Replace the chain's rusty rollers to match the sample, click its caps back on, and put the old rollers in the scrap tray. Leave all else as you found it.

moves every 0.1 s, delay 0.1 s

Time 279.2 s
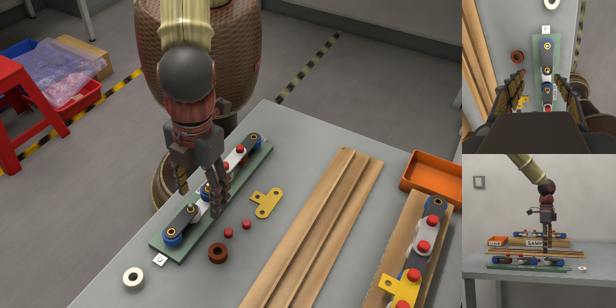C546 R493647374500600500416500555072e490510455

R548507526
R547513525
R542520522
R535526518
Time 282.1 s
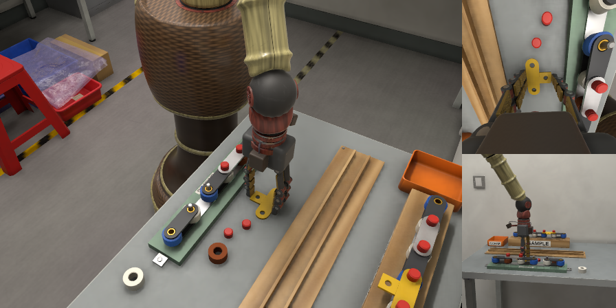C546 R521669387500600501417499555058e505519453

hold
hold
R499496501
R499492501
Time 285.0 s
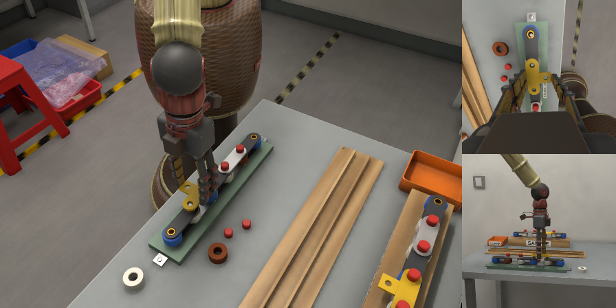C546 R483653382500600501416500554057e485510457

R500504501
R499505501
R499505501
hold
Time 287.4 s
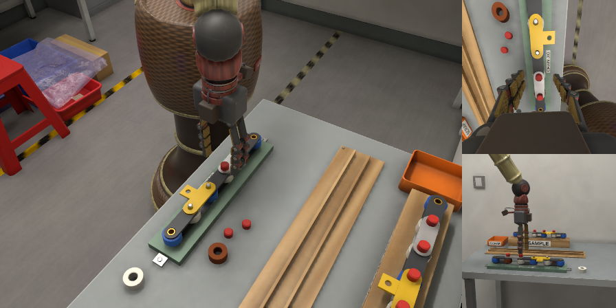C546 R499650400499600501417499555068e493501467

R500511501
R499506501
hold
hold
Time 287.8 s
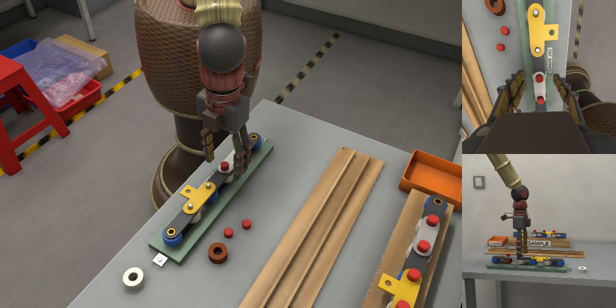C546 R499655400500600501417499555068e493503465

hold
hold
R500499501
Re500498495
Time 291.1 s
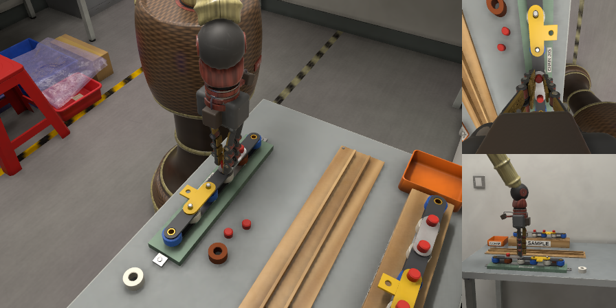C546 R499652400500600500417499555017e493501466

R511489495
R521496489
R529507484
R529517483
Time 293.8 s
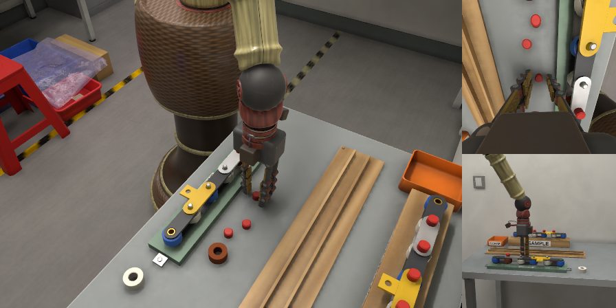C546 R517666390500600501417500555033e503515455

R497475506
R495467514
R491462524
R487465534
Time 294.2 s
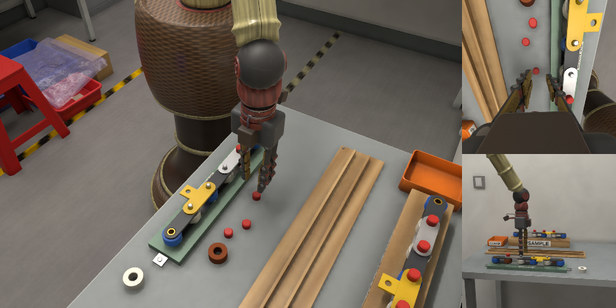C546 R515654395500600500417500555033e501505463

R485472540
R485485539
R487500533
R491512524
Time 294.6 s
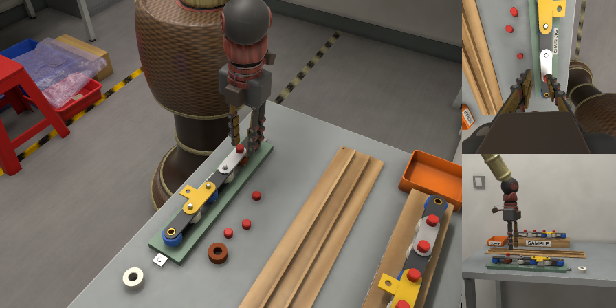C546 R509647411500600500417500555033e497495474

R496517511
R499516503
R499511502
R499504502
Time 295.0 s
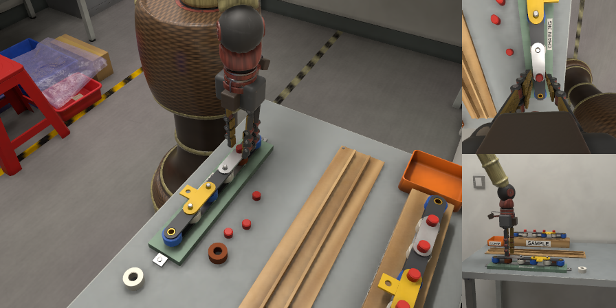C546 R508654413500600501417499555033e497498472

hold
R500499501
hold
hold
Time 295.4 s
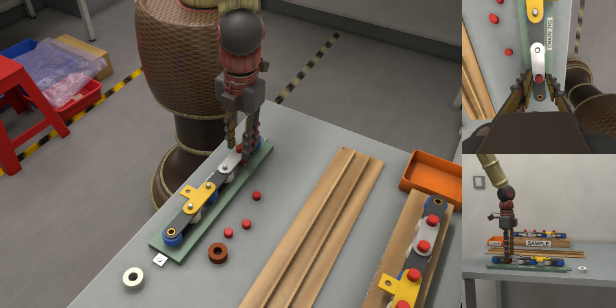C546 R508655413500600501417500555033e498499471

R499498501
hold
hold
hold
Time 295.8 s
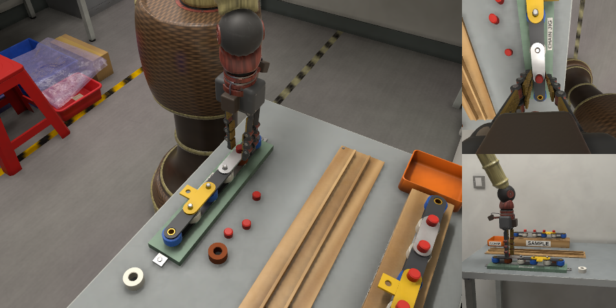C546 R508654413500600501417500555033e497499472

R500498501500500500475
hold
hold
hold
hold
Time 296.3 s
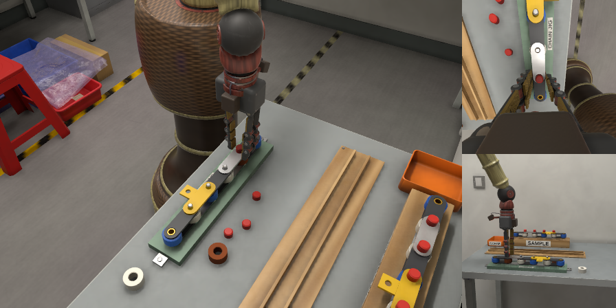C546 R508654413500600501417499555026e498499472

hold
hold
hold
hold
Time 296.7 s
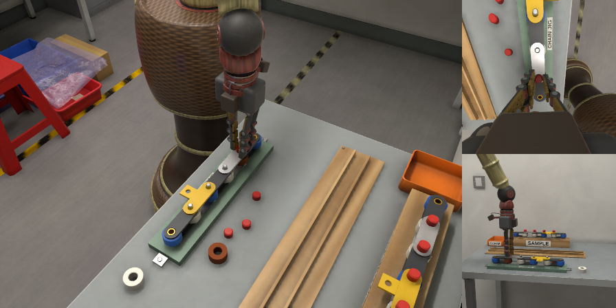C546 R508654413500600501417499555017e498499471

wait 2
R500496501
R500494501
R500492501
hold
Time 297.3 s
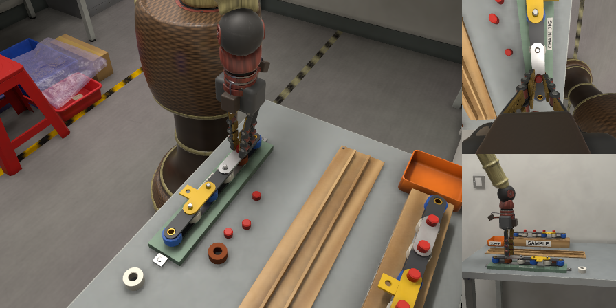C546 R508653413500600501417499555017e497498472

R499497501
hold
hold
hold
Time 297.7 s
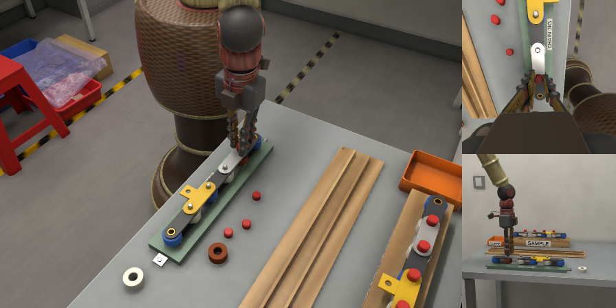C546 R508653413500600501417499555017e497498472

R500496502
R501493501
R504490497
R508489492
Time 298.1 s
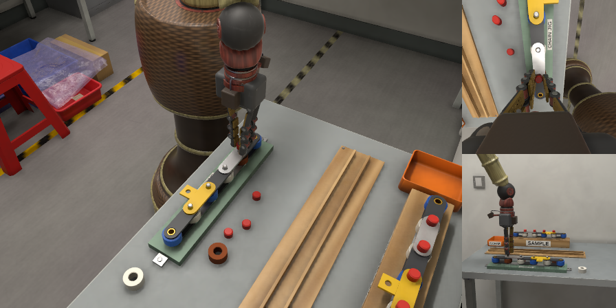C546 R509651412500600501417500555017e498497473

R516495483
R524505475
R526517474
R523524477
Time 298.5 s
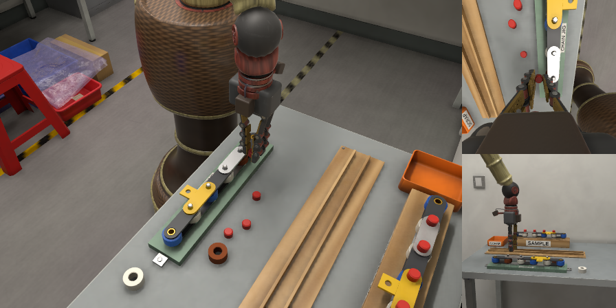C546 R518653403499600502417499555017e503502467

R515526485
R509525491498500499500
R504522497
R501518499
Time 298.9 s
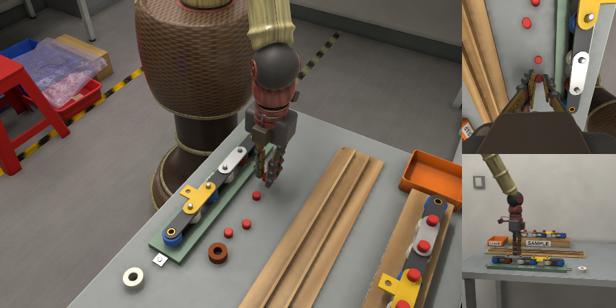C546 R523664398500600501417499555017e506512459

R500512501
R499506501
R499501501
hold
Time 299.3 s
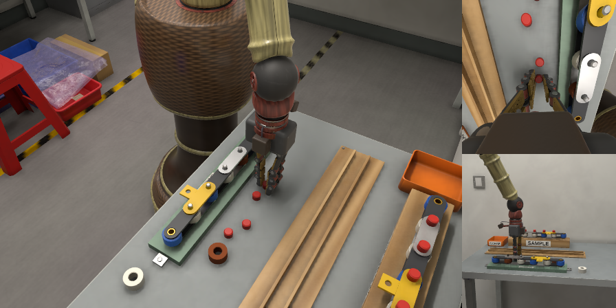C546 R523668398500600500417500555017e507514458

R500499501
hold
hold
R500499501500500500527
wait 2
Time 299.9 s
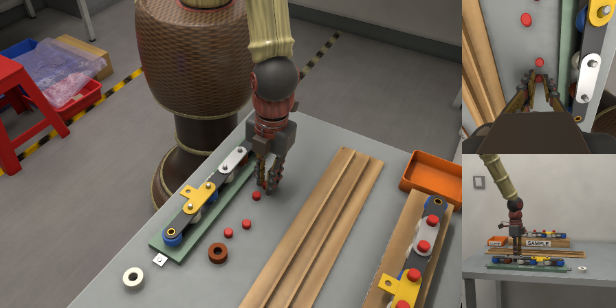C546 R523668397500600501417499555018e507514458

hold
hold
R499498501
hold
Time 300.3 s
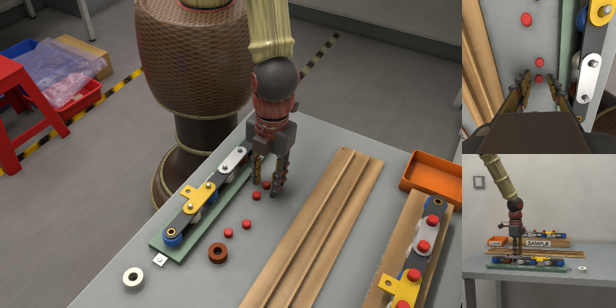C546 R523669397500600501417500555044e507514458

hold
R499497501
R499494501
R500491501
R500487501
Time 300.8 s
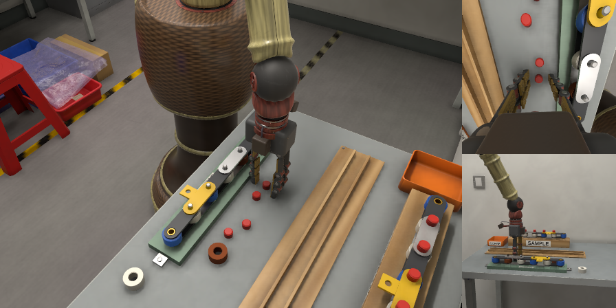C546 R523667397500600501417500555044e507513458

R498482502
R496476503
R489471506
R480466511
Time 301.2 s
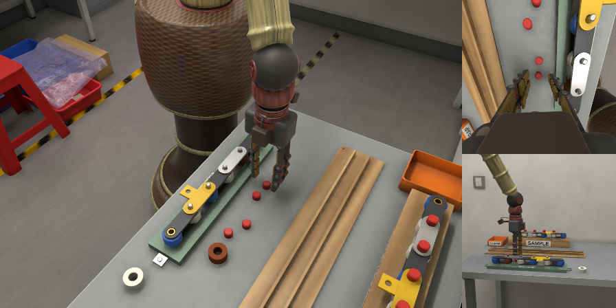C546 R522660398500600500417500555044e504507463

R471467514
R466474517
R468487516
R474502513
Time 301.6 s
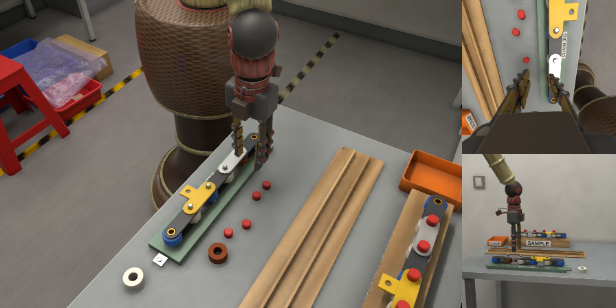C546 R509648404500600500417500555044e497498471

R483513508
R492517504
R499514502
R500509502
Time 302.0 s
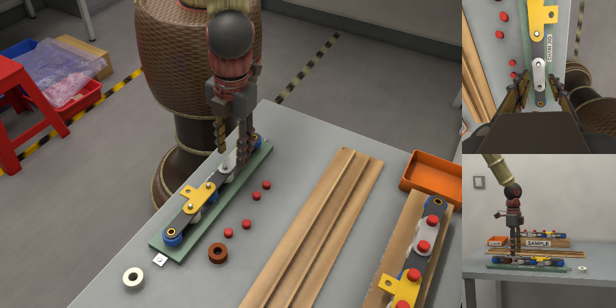C546 R504654406500600501417500555044e495501468

R500504502
hold
hold
hold
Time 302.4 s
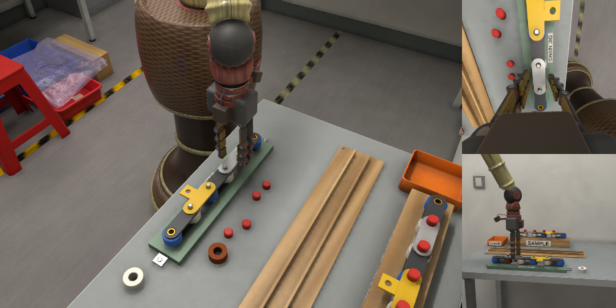C546 R504656407500600501417500555044e495502468

hold
hold
R499498501500500500474
hold
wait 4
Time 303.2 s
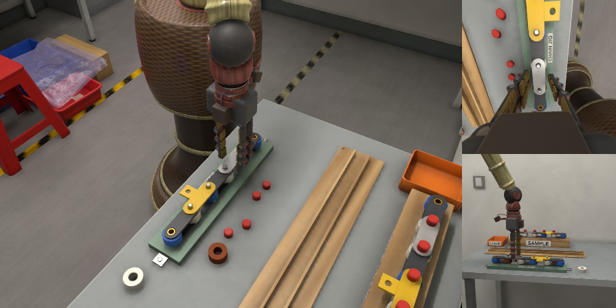C546 R504656407500600501417500555037e495502468

hold
hold
hold
hold
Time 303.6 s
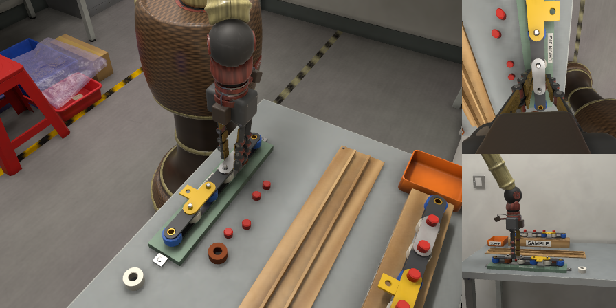C546 R504656407500600501417500555030e495502468

hold
R500496501
R500494501
R499491501
R499490502
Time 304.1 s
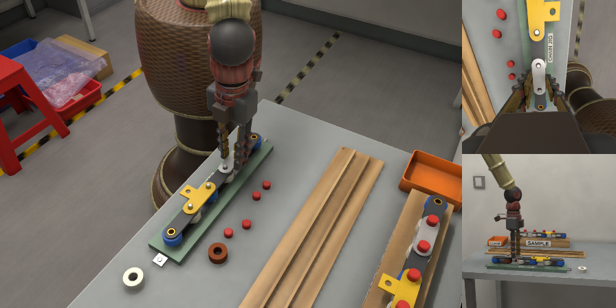C546 R504655406500600501417499555029e495501468

R499489502
R504488502
R512485504
R525487507
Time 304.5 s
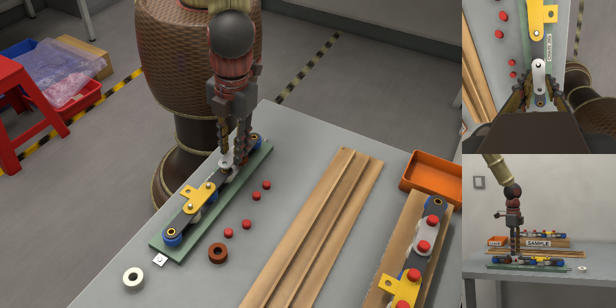C546 R505651407500600501417500555029e496498471

R539495511
R547507512
R547517512
R539525510
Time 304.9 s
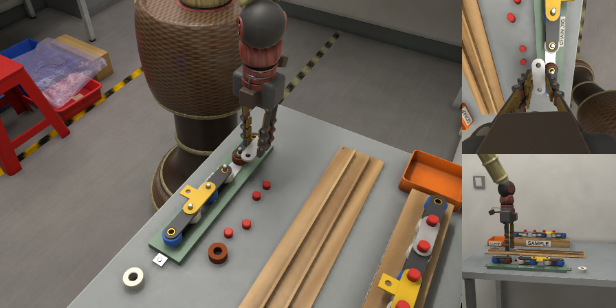C546 R522651411499600501417499555029e506500472

R528529508
R517529506
R508525504
R503518502
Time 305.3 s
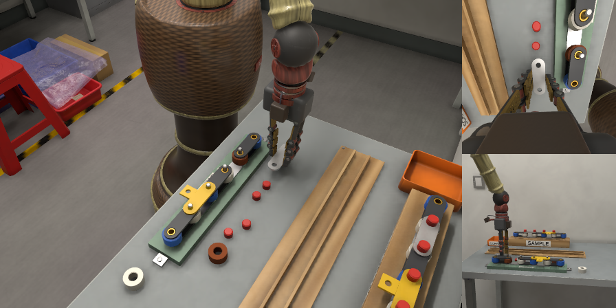C546 R533664413499600501417499555029e513507467

R500511502
R499505501
hold
hold
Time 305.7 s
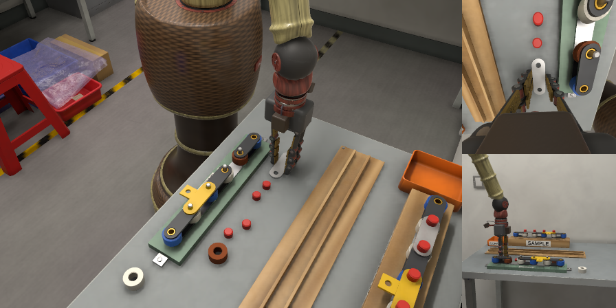C546 R533668413500600501417499555029e513510465

hold
R500499501500500500515
hold
hold
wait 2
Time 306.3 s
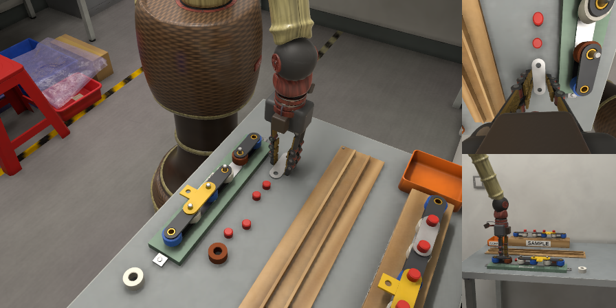C546 R533669413500600501417499555038e514510465

hold
R499496502
R499493502
R498486501
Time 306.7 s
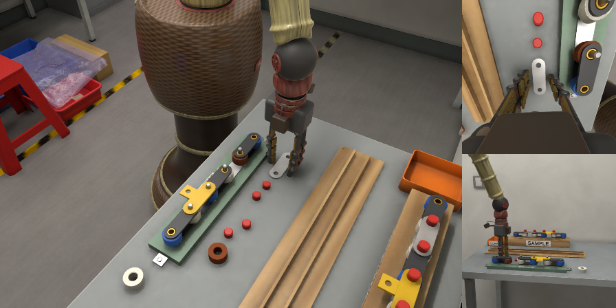C546 R533668414500600501417499555044e513509466

R497479502
R490471504
R480465507
R470465509
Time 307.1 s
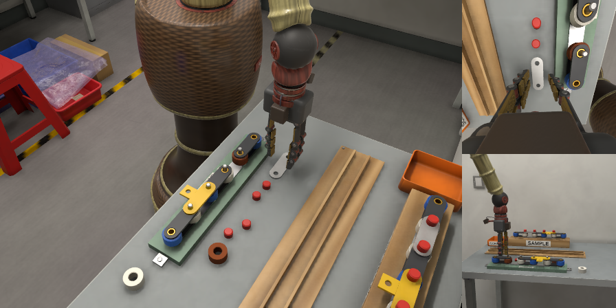C546 R530659414500600501417500555044e509501472

R463471511500500500500
R463485511
R469499510
R480510507
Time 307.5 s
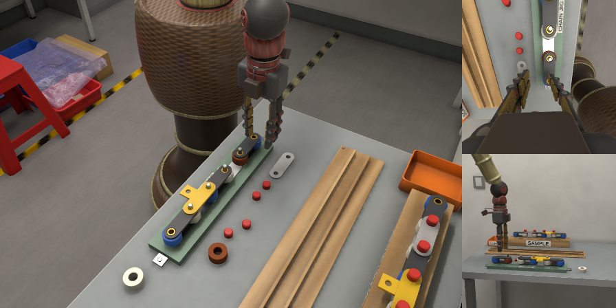C546 R516650419501600500417501555044e500495477

R491516503
R498515502
R499510502
R499504501
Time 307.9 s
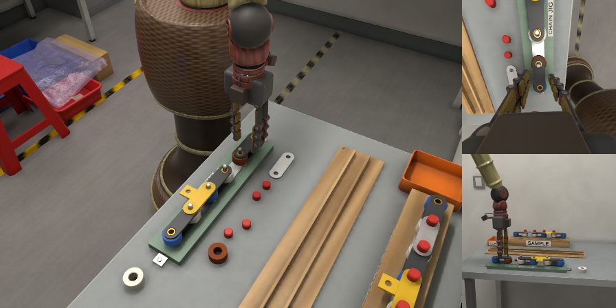C546 R513656420500600501416500555044e500498474

hold
hold
hold
hold
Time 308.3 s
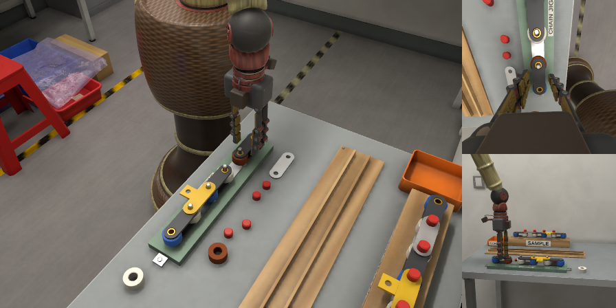C546 R512657420500600501417500555044e500499474

hold
R500498502500500500474
hold
hold
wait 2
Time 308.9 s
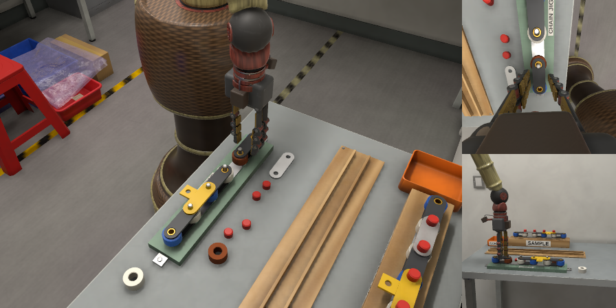C546 R513657420500600501417499555036e500499474

hold
hold
hold
hold
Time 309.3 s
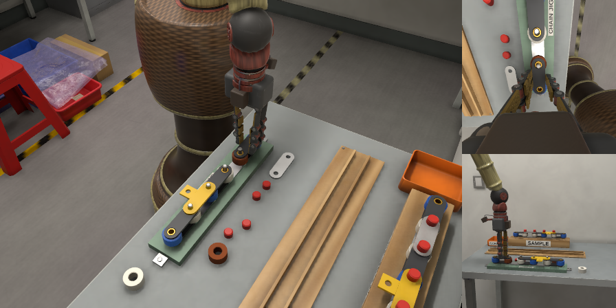C546 R513657420500600501417499555029e500499474

R499499501
R499498501
R499496501
R500494501
R500491501
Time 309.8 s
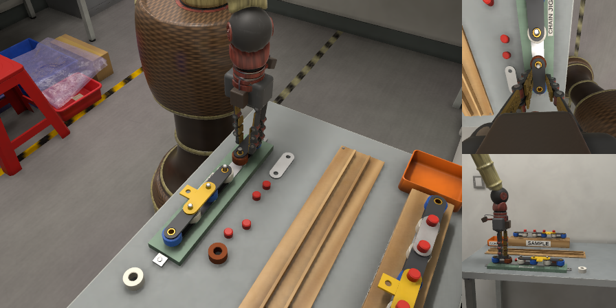C546 R512656420500600501417499555029e500498474

R501488503
R504483506
R513482512
R524486521
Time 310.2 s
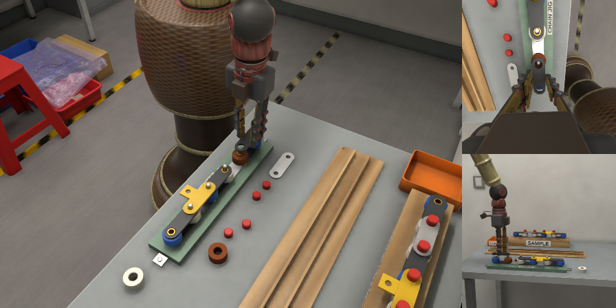C546 R515651422500600500417500555029e501494479

R531496528
R534506531e520500506
R532515529e522506500
R528521524e522511496
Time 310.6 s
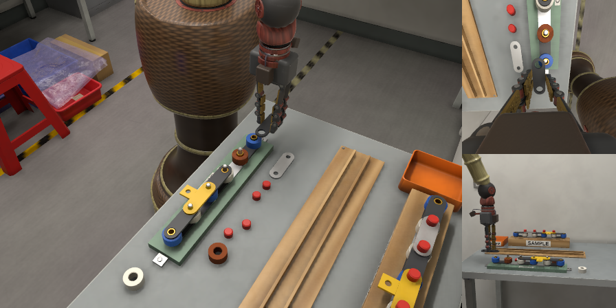C546 R529653433499600500417499555029e509493483

R520525520e520516492
R514524514e517516490
R508522509e513515488
R504519505
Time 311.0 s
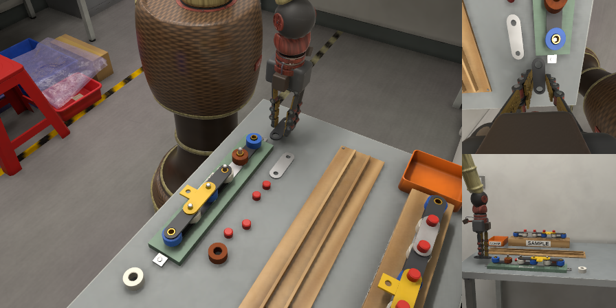C546 R536663439499600501416499555029e516499479

R501514503
R500508502
R499503501
R499500501
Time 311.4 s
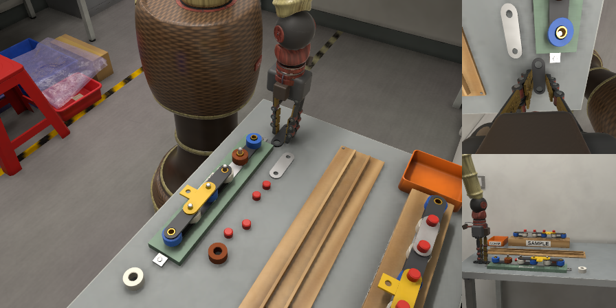C546 R536668440500600501417499555029e517503477

hold
hold
R500499501500500500523
hold
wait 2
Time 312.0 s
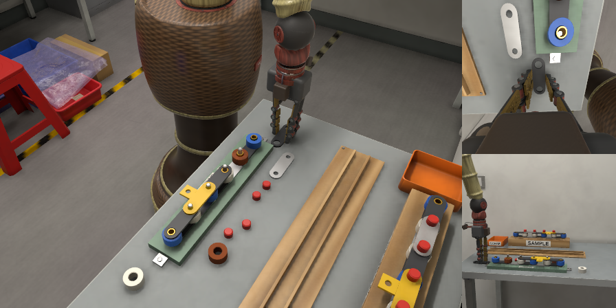C546 R536668440500600501416499555030e517503477

hold
hold
R499498501
hold
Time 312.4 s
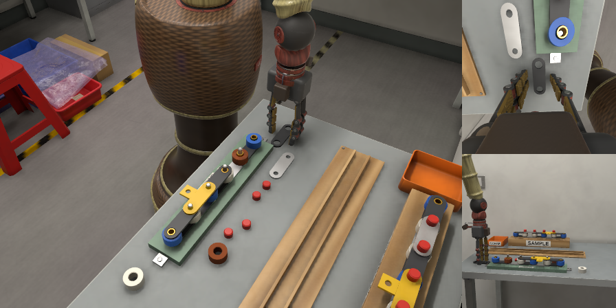C546 R536668440500600501416499555052e517503477

R499497501
R499493501
R498487500
R497481498
R491476493
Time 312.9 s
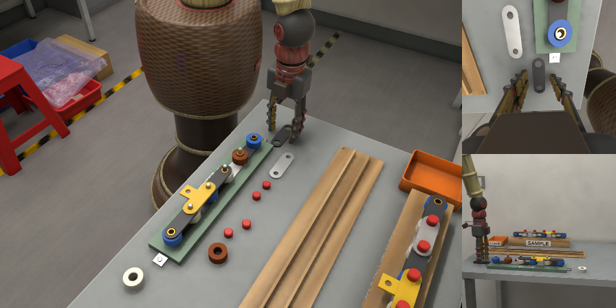C546 R536665440500600500416500555052e516500479

R482472485
R474472477
R469476472
R466480469
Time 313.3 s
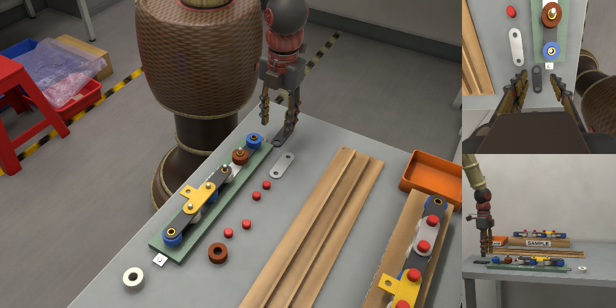C546 R528654432500600501417500555052e507494480

R465484468
R466490468
R468496470
R475506478
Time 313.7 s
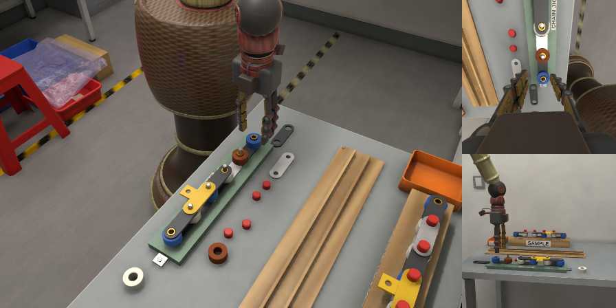C546 R513649418501600501417500555052e499495476

R486518488
R495524497
R500521500
R500515502
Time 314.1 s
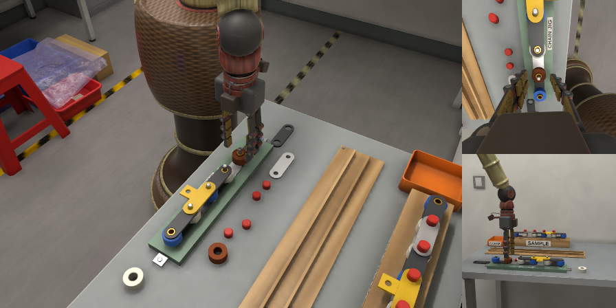C546 R508657413500600501417499555052e498501469

R500509502
R499504501
hold
hold
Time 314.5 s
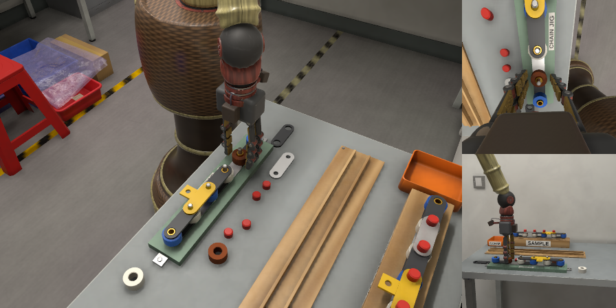C546 R508661413500600501416499555052e498503467

hold
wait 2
R500498502500500500474
hold
hold
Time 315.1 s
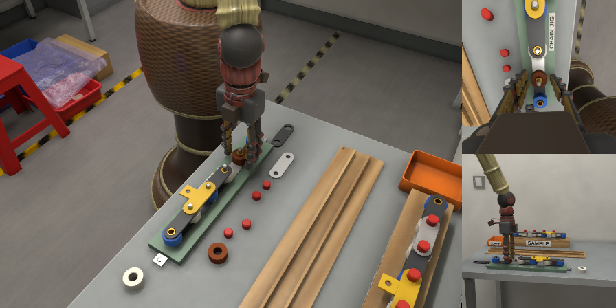C546 R508661413500600501416499555052e498502467

hold
hold
hold
hold
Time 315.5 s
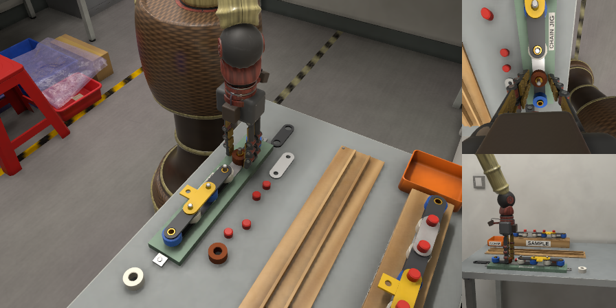C546 R508661413500600501416499555037e498502467

hold
hold
hold
hold
